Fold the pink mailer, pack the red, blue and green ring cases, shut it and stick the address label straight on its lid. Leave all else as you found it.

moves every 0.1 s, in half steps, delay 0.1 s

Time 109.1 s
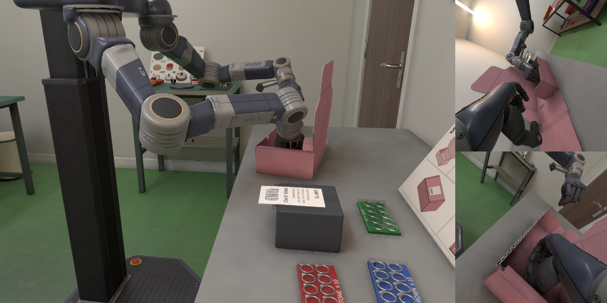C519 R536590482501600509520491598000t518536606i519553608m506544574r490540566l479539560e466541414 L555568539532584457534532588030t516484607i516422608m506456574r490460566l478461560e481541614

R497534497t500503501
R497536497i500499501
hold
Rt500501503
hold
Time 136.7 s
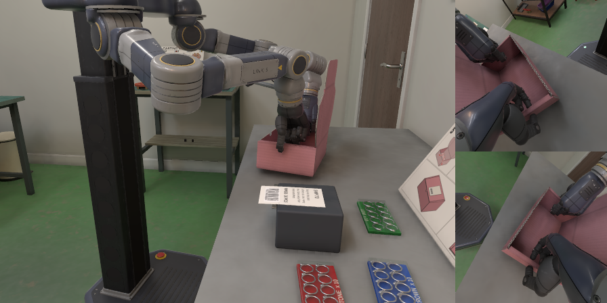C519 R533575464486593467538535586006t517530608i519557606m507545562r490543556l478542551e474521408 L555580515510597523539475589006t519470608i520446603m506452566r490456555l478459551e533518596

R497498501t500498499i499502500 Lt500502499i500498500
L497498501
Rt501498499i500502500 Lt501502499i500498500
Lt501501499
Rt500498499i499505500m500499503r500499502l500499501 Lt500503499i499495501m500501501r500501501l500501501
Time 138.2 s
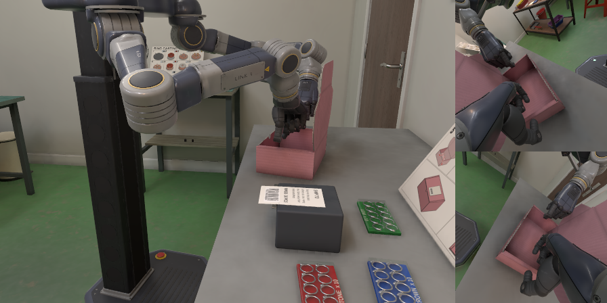C519 R533565465498600494542506591024t517519607i517574608m506543574r490540566l478539560e463528404 L553567516502600504538496592024t516481606i516426608m506456574r491460565l479461559e529519603

R480466450510528495500t499498500e441502480 L481466540488468504500t500503501i500496500e455508562
R480480439503534499500t500497501i500503500e443496481 L482474542491464501500t499504503i499496503e450504560
R482486433500536500500t500498501e445496486 L484478543494464500500e447502557
R484484434500536500500t499497502i499503502e449496489 L482480542494464500500t499503503i499497504e444500552
R482484433499536502500i499502502e450496492 L482478542494464500500t500503504i500497504e442500551
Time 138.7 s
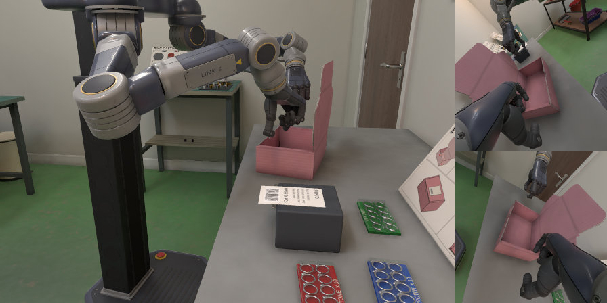C519 R528558449501600501566498575030t516516608i516578608m506543574r490540566l478539560e446529399 L549559527502600494507506600033t515486609i515420611m506456574r491460566l479461559e516520620

R482486433499534502500t499497503i499502504e452494492 L482478542494464500500t500504505i500496506e440500546
R482486433500534500500 L482478542494464500500t500503505e436498544
R483484432500536500500t500498503i500502504 L482478542494464500500t500503504i500497505e433500541
R484486428500536500500 L482478542494464500500t500503505i500498504e433496535
R486488424500534500500t500497505i500503504 L482478542492464499500t500502504i500497505e431494530
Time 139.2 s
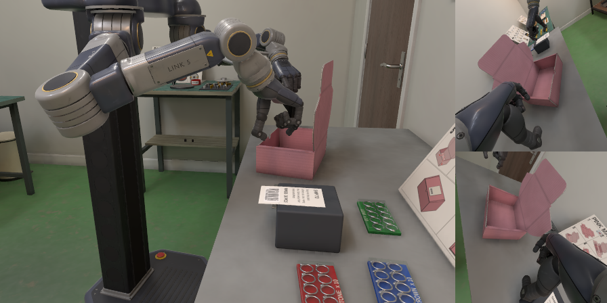C519 R524554430501600501588498548036t515512612i515582614m506543574r490540566l478539560e432528398 L544553538505599488472513595041t515492617i515414619m506456574r491460566l479461559e498520633

R490492413498534499500 L482478542494466500500t500503506i500498505
R495496404497532501500t500497504i500502503 L483480539494468500500
R504502399499528502500t500499502i500501502e488492498 L490488522496482500500i500500501
R509508397500524500500t500499503i500502503e497490497
R514510396498520499500t500499502i500501502e508492497 L500500500502500501500
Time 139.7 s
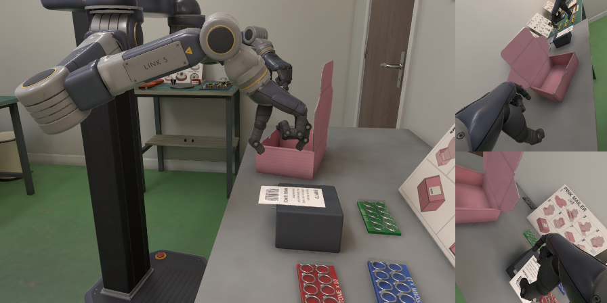C519 R523553405501600501598499520041t515508617i515586618m506543574r490540566l478539560e424526398 L541548547509598485449518584046t515495624i515411624m506456574r491460566l479461559e481520639

R513510398498518499500t500499502i500501502e514494497
R512510400498518499500e521492495 L497500501500500500500
R513510398498518499500t500499502i500501502e526490495
R513510398498518499500e530486494
R513512398498518499500t500497503i500502503e536484494
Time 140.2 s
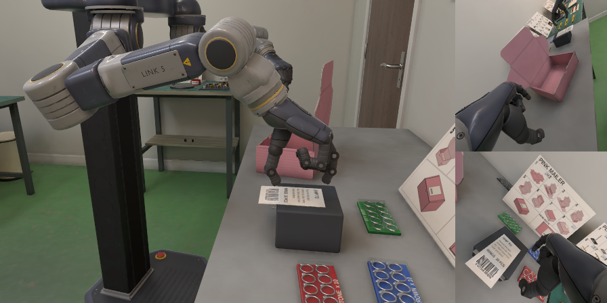C519 R527556376501600500600499502044t515507621i515588622m506543574r490540566l478539560e429524397 L541548546509599485449517584046t515495624i515411624m506456574r491460566l479461559e481519639

R515512399498518499500t500498502e544484495
R513510409498516499500e548484497
R506504449
R501498485498502499500
hold
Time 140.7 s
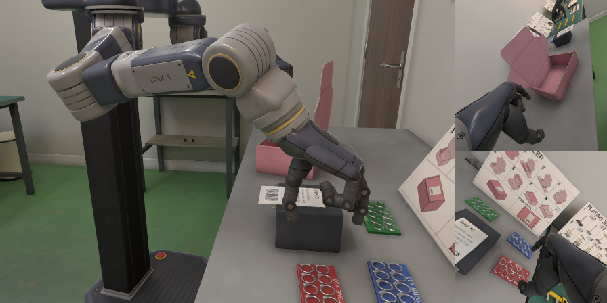C519 R530559354501600500599499490047t515505623i515590624m506543574r490540566l478539560e439520396 L541548546509599485449517584046t515495624i515411624m506456574r491460566l479461559e481519639

hold
hold
hold
R499500504 L499500502
R498498506
hold
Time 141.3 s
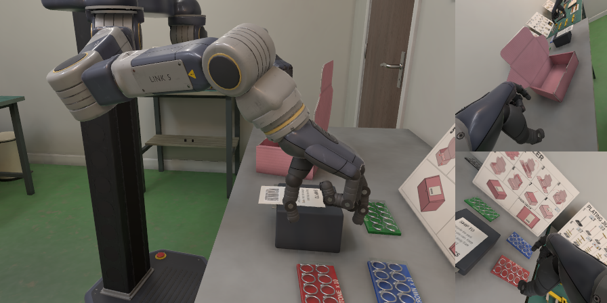C519 R530559354501600500599499490047t515505623i515590624m506543574r490540566l478539560e439520396 L541548546509599485449517584046t515495624i515411624m506456574r491460566l479461559e481519639

hold
L499500502
hold
Rt500499500i501501500m500500501
Rt500495501i502505501m499501513r500499505l501499501
Rt500490501i504510501m498517537r500500526l502498516
Rt500488501i505513500m498541547r497526551l499512540
Rt500489499i504507500m499554533r497562548l493545545
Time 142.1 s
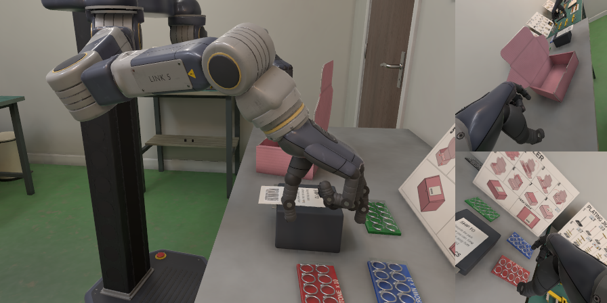C519 R530559355501600500599499490052t515501624i516594625m506543583r490539569l479538561e439520396 L541549547509599485449517584046t515495624i515411624m506456574r491460566l479461559e481519639

Rt500493499i502505499m500541513r497560526l492565523
Rm500521501r501536504l493550501
Rm500512500r501515498l500520494
Rl501506497
Rm500504500r500505499 Lt500501500i500499500m500500501
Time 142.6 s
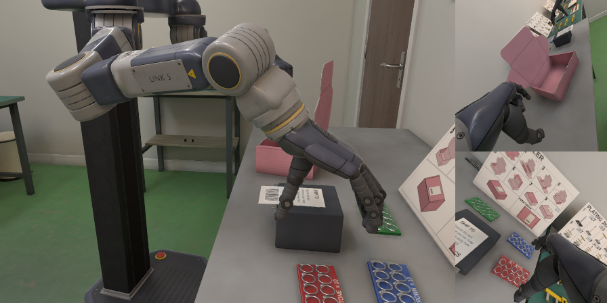C519 R530559355501600500599499490096t515488623i521606624m504603625r488602623l471601604e439520396 L541549547509599485449517584046t515495624i515411624m506456574r491460566l479461559e481519639

Rl500502499 Lt500505500i502494501m499499513r499499504l500501502
Rl500501499 Lt500511501i504491502m498486535r499497528l501504514
Lt500513500i505487500m498455546r497470552l498488540
Lt500511499i504493500m499447534r496445549l493454545
Li502494499m500458514r498439524l492434524
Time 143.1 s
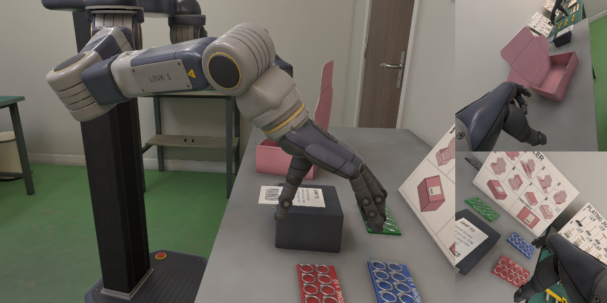C519 R530559355501600500599499490096t515488623i521606624m504606626r488607622l473601604e439520396 L541549547509599485449517584070t515506624i519400625m504441612r489456598l480464579e481519639

Lm500477501r501467504l493450502
Lm500489500r501485498l499477493
Rt500502501i500498501m500497500r500497500l499502499 Lr500493499l501493496
R497508501 Lm500498500r500495499l501497498
R497522501t500504501i501500500m500499500r500499500l499500500 Ll501500500
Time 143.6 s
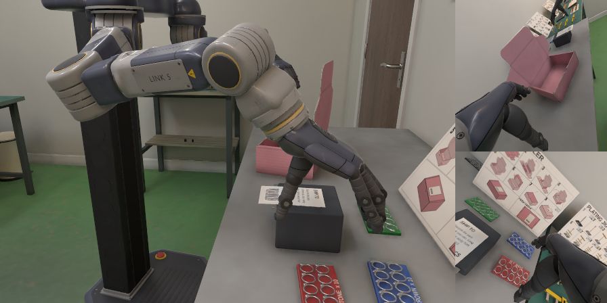C519 R530559355501600500599499490096t515488623i521605624m504606625r488606622l473601604e439520396 L541549547509599485449517584096t515512623i521394624m504394626r487395622l472397603e481519639

R497530501t500502501i500497501m499500500r500497500
R499530502t500508502i500494502m500497500r500495500l500498501 Ll500501501
R497532501t500504501i500495501r500497500 Ll500499500
R497532501t500503500i500497500m500495500r500497500
R497532501t500502499i500500499m500495500r500496500l500499500
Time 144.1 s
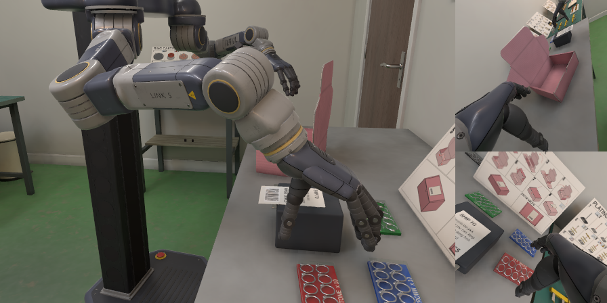C519 R530567355501600500599499490090t515496625i521599626m504602625r488600622l473598606e439524397 L541549547509599485449517584096t515512623i521394624m504394625r487393622l472396603e481519639

R497530501i500502498m500495500r500496500 Ll500499499
R497532501501500503500t500503500i500499498m500495500r500496500l499499501e505506504
R499532502t500504501i500506499m500499500l499501500
R500530500t500511501i500501500m500497500r500497500l499501500
R497530501t500503500i500499499m500496500r500496500l500498501
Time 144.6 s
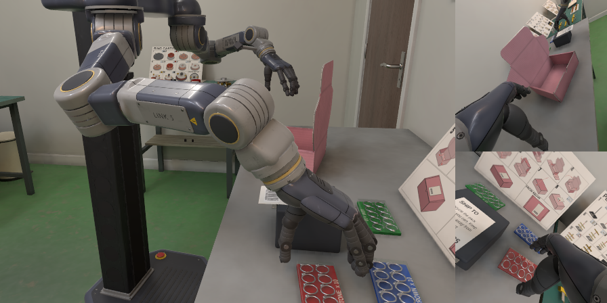C519 R530576355500600500599500490081t515499625i521596627m504595625r488595622l472595607e440528398 L541549547509599485449517584096t515512623i521394624m504394625r487393622l473399604e481519639

R497528501i500493499m500495500r500495500l500496502
R497526501t500500499i500494498m500495500r500495500
R497522501i500493499m500495500r500496500l500496501
R497520501t500503500i500496500
R499512502t500503500m500499500
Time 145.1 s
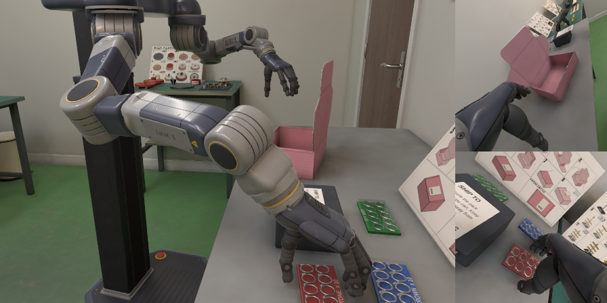C519 R529584355500600500599500490069t515505624i521589625m504588625r488588622l472590609e441531400 L541549547509599485449517584096t515512623i521394624m504394625r487393622l473399604e481519639

R499504502t500510500i500496500m500497500
Rt500502500i500498500m500499500
Rt500508500i500494500m500496500r500497500l500499500
Rt500498500i500499500m500498500l500497500
Rt500499500m500499500r500499500l500498500
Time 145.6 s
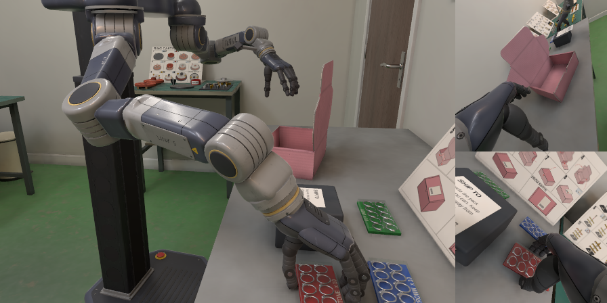C519 R530586355500600500599500490058t515512625i521584626m504585625r488587622l472589609e441532400 L541549547509599485449517584096t515512623i521394624m504394625r487393622l473399604e481519639

Rt500503500i500498500m500499500r500493500l500493500
Rt500512499i500494500m500497500r500497500l500498500
Rt501519497i500490499m500495499r500495500l500497500
Rr500497500l500498500
Rt501519497i500489499m500495499
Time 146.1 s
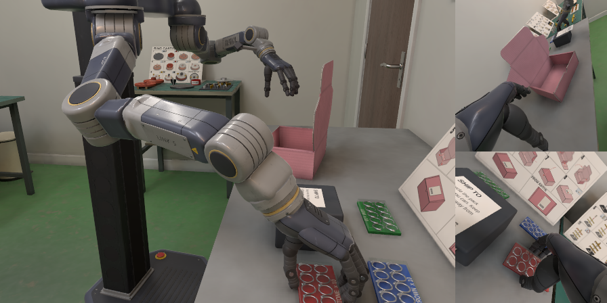C519 R529586355500600500599500490053t516514624i521582625m504583625r488582622l472582609e441532400 L541549547509599485449517584096t515512623i521394624m504394625r487393622l473399604e481519639

Rt500518497i500490499
Rt500519497i500489499r500496499
hold
R497472501
R497432501e490468486
R497402501e490454481
R498394506e494452483
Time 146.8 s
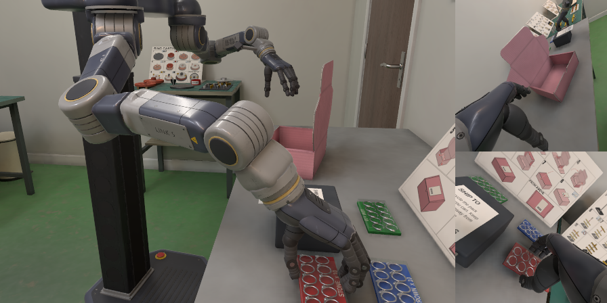C519 R529579355500600500599500490053t516514624i521582625m504583625r488582621l472581609e440529399 L541549546509599485449517584096t515512623i521394624m504394625r487393622l473399604e481519639

R495402524500502500500e484462485
R489418551e467478492
R484446577500504500500e454492498
R480476597500506500500e450506502
R479496607502506501500e452516508
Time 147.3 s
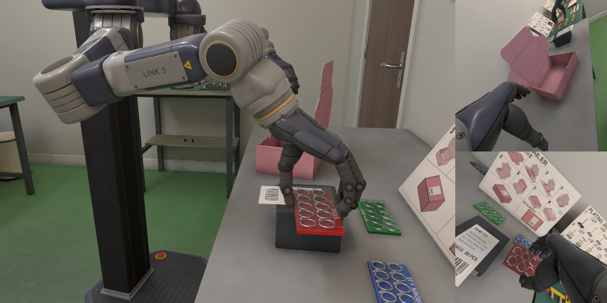C519 R528556365500600500599500488053t516514624i521582625m504583625r488582621l472581609e432521396 L541549547509599485449517584096t515512623i521394624m504394625r487393622l473399604e481519639

R480500610502504501500e460516509
R481498608500504500500e469514508
R478500609502504501500e476514508
R478500609502506501500t499519497e483510506
R479500607502506501500e492508503
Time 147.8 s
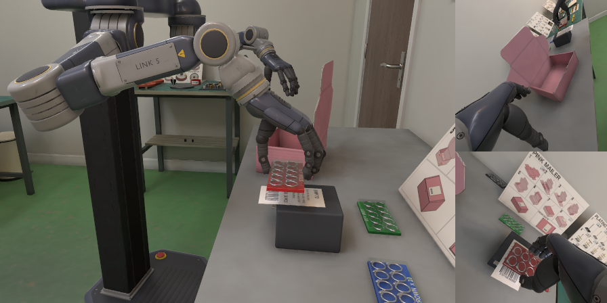C519 R522556394500600500598500483053t516514624i521582625m504583625r488582621l472581609e421525398 L541549547509599485449517584096t515512623i521394624m504394625r487393622l473399604e481519639

R481502608502504501500e504508501
R484502610500504500500e519508501
R493500610500506500500e540504496
R501502610502508501500
R511502607502508501500
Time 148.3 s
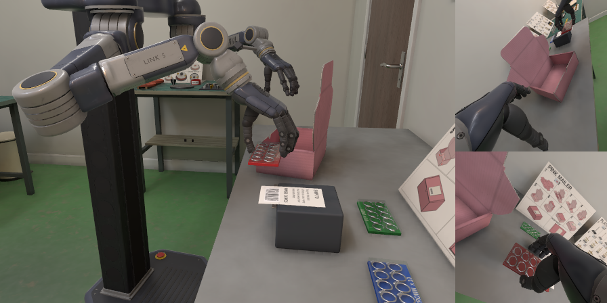C519 R518556425501600500597499477053t515514624i521582625m504583625r488582621l472581609e424528398 L541549547509599485449517584096t515512623i521394624m504394625r487393622l473399604e481519639

R522504607500506500500
R529504605500506500500e622494512
R536504603502508501500e629492525
R539504600502508501500e631496543
R541504601500508500500e628498557
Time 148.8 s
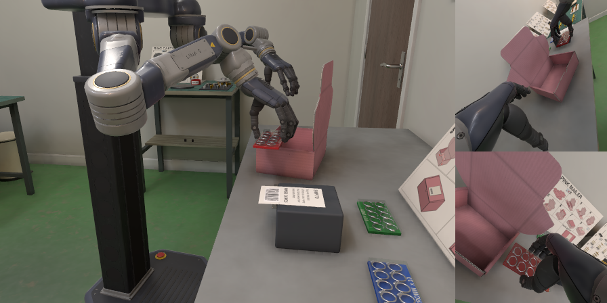C519 R525558454500600500595500470053t515514624i521582625m504583625r487582621l472581609e453528401 L541549547509599485449517584096t515512623i521394624m504394625r487393622l473399604e481519639

R541504601500508500500e618496566
R541504601500508500500e608494577
R539504600501508498500e596494585
R539504600501508498500e584494589
R528502573
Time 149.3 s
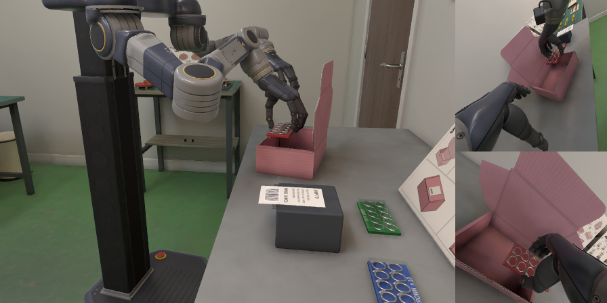C519 R537559482500600500593500462053t515514624i521582625m504583625r488582621l472581609e485527420 L541549547509599485449517584096t515512623i521394624m504394625r487393622l473399604e481519639

R510500531
hold
hold
R499500497500500500500
hold
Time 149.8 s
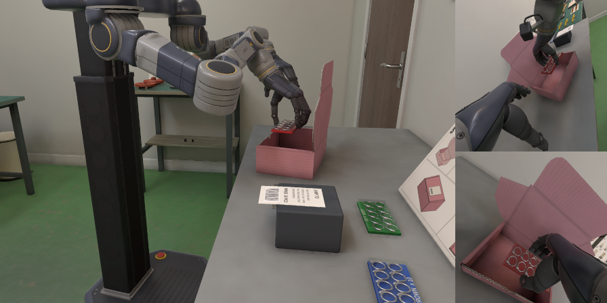C519 R541560491500600500592500460053t515514624i521582625m504583625r488582621l472581609e492526429 L541549547509599485449517584096t515512623i521394624m504394625r487393622l473399604e481519639

R500508500
R506548500
R513584500e486534503
R513590500e485534505
R511578500e485530505
